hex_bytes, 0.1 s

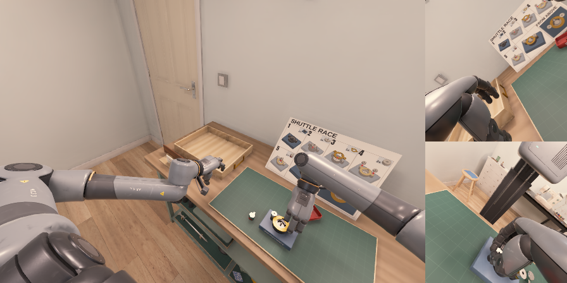R 293 566 296, 0 100 -1, -62 -1 -78, 3, tips 19 44 118, 24 57 122, 6 70 124, -13 40 64. L 7 515 485, 13 94 32, -64 33 -69, 69, tips 16 -4 124, 27 -89 125, 6 -89 125, -13 -40 67. Camera 1441, 0 57 82, 100 0 0

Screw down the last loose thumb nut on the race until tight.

7FE8008008057FC814FFF7EF76C85480E86282880087B8367FF8008137FE8018008008007FF477800800800800800800800800800800800800
